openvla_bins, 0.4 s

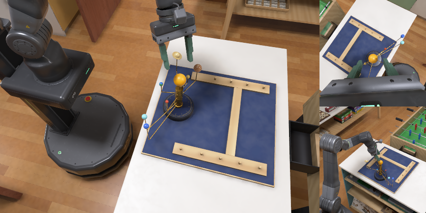R 54 -132 656, 19 79 58, -93 34 -15, 62. Camera 758, -4 -51 -86

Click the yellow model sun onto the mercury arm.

127 122 121 128 128 128 144
